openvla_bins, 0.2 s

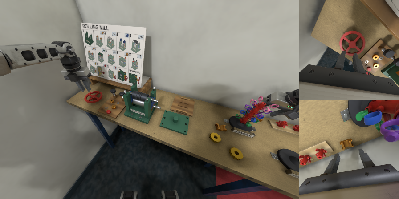R 575 57 497, 8 43 90, -86 -43 28, 59. L -363 -61 566, 0 72 69, 100 -1 0, 24. Base. Camera 1292, 0 -72 -70

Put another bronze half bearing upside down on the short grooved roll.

128 129 129 128 128 128 137 128 128 128 128 128 128 55 128 128 128
